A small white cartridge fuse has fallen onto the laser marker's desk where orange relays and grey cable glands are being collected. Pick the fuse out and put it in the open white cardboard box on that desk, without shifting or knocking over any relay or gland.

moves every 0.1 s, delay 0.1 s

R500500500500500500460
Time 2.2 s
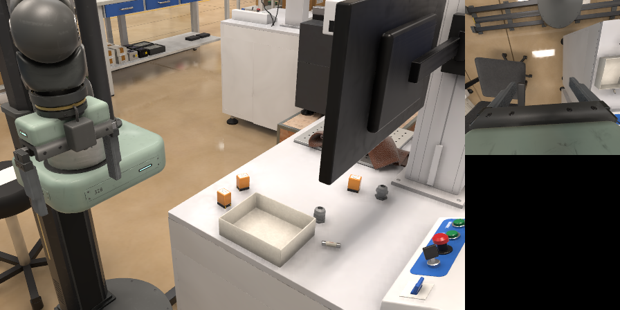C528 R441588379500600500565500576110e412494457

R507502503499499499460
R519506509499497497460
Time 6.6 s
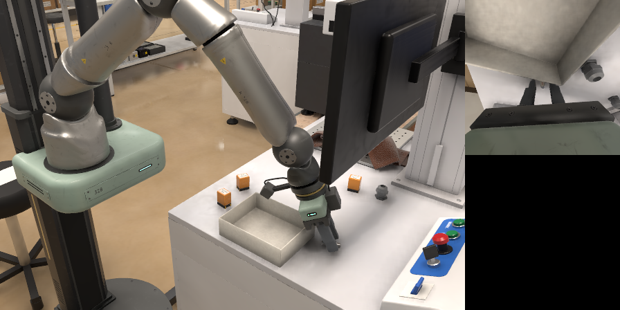C528 R548648420540591490524500597009e468526444

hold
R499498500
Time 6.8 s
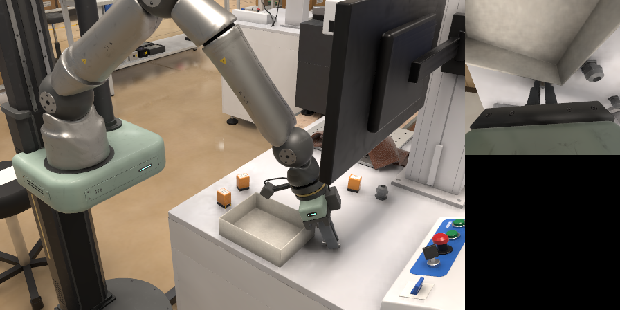C528 R548648420540591490524500597009e468526444

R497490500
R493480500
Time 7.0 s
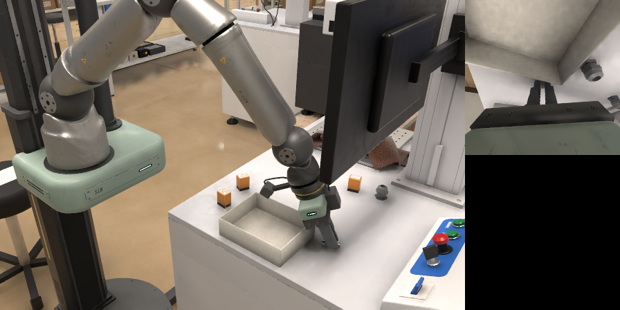C528 R547646420540591490524500597009e467525445

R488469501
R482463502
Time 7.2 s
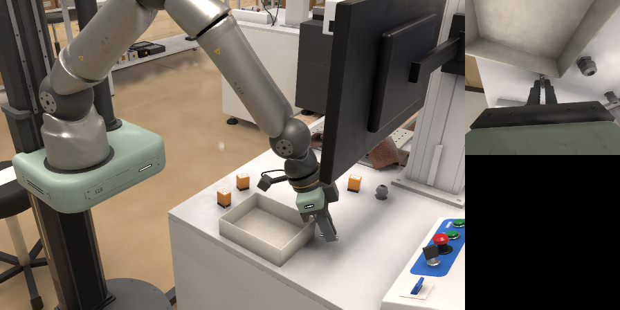C528 R545639420540591490524500597010e462520446

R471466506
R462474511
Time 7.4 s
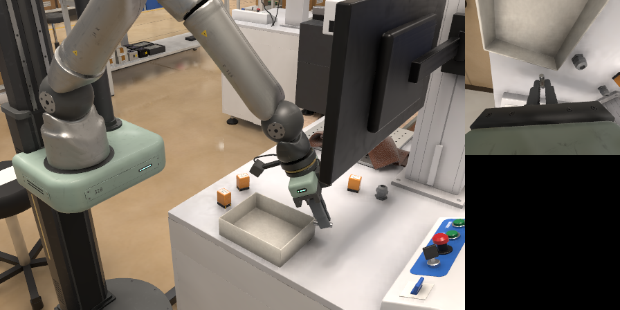C528 R539631422540591490524500597010e455513448

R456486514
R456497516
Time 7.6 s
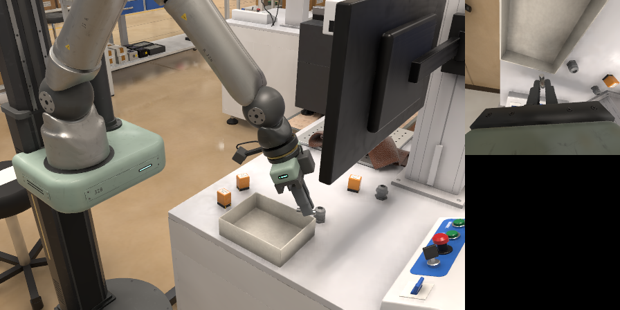C528 R529628425540591490524500597010e448507450

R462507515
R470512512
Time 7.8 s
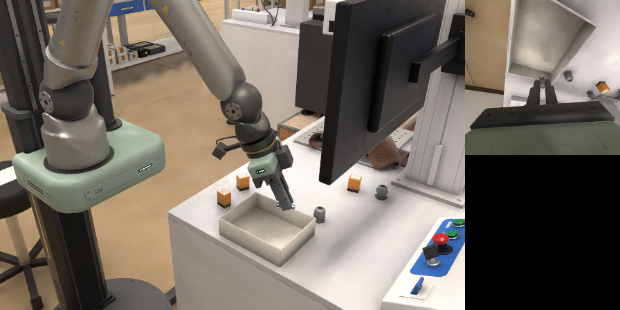C528 R520629428540591490524500597010e443505452

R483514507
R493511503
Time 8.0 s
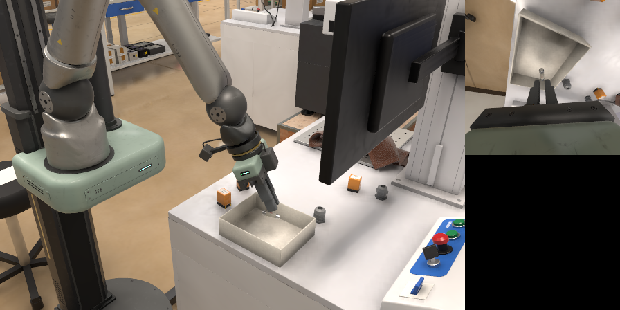C528 R516632430540591490524500597000e443504451

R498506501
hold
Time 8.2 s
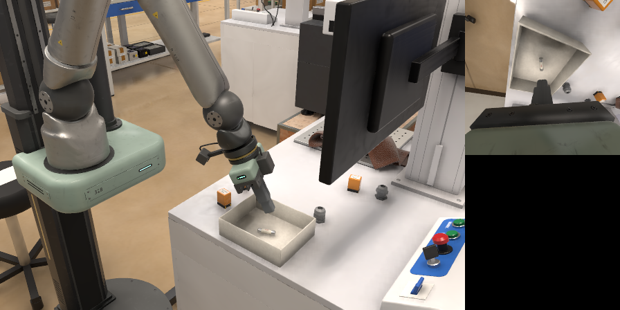C528 R515633430540591490524500597000e443505451

R500500500
R500500500500500500538
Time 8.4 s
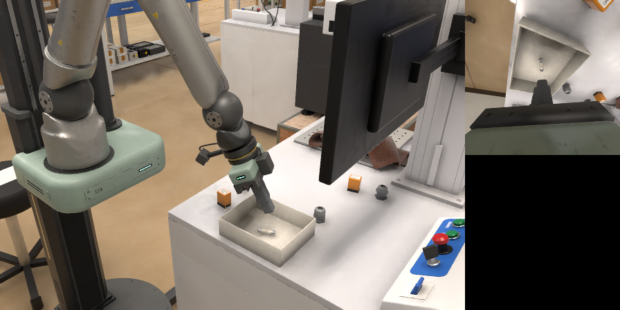C528 R515633430540591490524500597000e443505451

R500492500
R499482501
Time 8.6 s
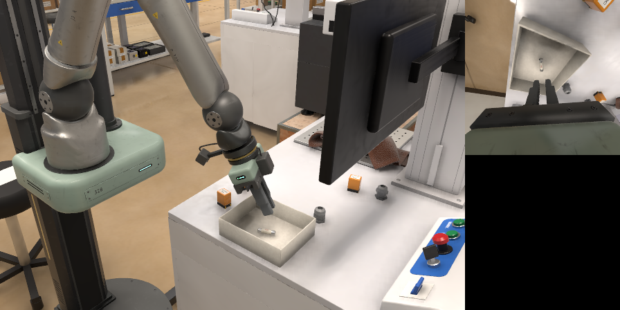C528 R515632430540591490524500597039e442504451

R496470504
R492462507
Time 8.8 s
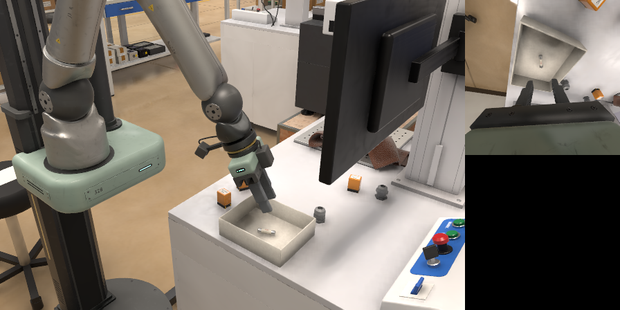C528 R514626431540591490524500597038e438501454

R488465509
R487476510
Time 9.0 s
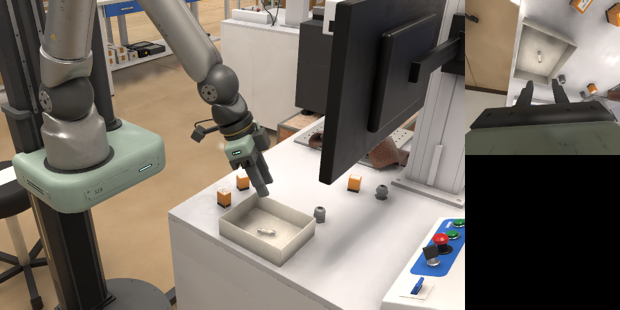C528 R512619432540591490524500597038e434499457

R492488508
hold
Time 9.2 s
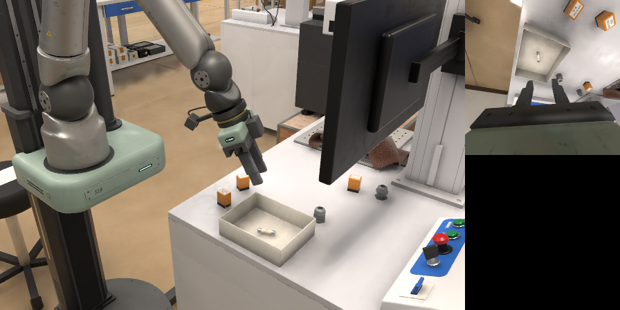C528 R510614434540591490524500597038e427496461

hold
hold
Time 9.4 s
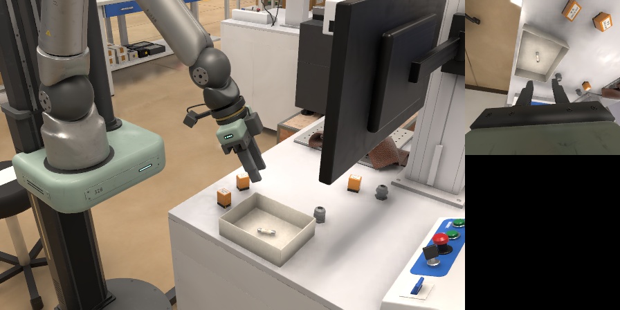C528 R510614435540591490524500597038e427496461

hold
hold
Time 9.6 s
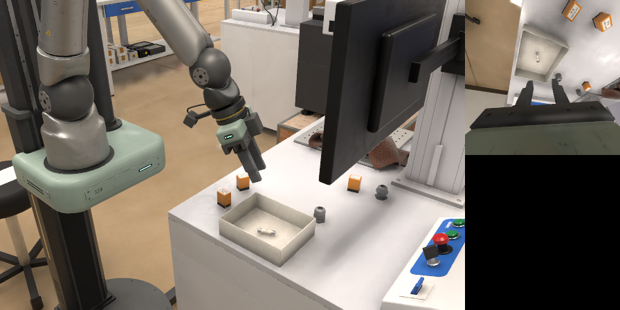C528 R510614435540591490524500597038e427496461

hold
hold
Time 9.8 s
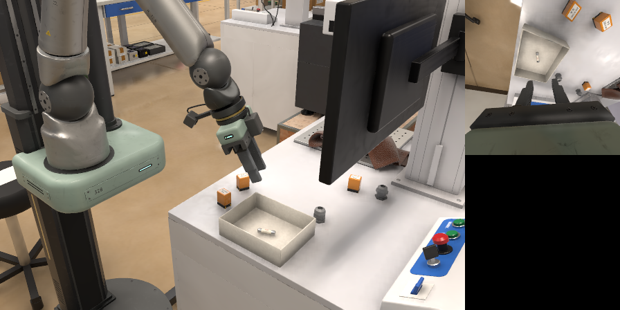C528 R510614435540591490524500597038e427496461

hold
hold
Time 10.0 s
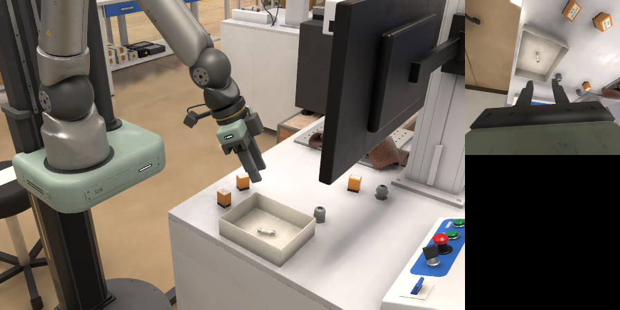C528 R510614435540591490524500597038e427496461

hold
hold
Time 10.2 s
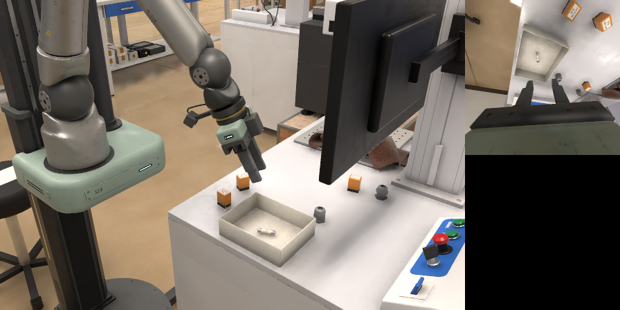C528 R510614435540591490524500597038e427496461

hold
hold
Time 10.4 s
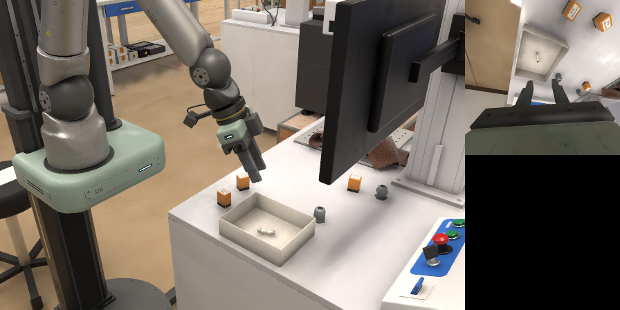C528 R510614435540591490524500597038e427496461

hold
hold
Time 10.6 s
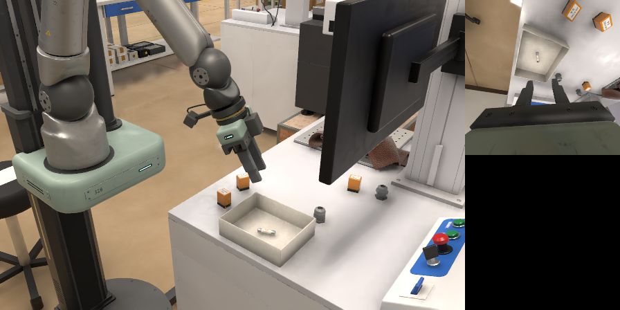C528 R510614435540591490524500597038e427496461

hold
hold
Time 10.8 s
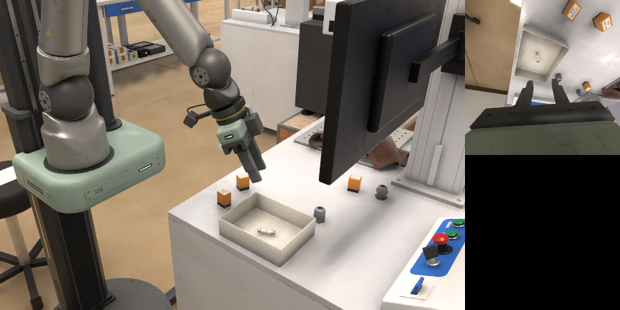C528 R510614435540591490524500597038e427496461

done
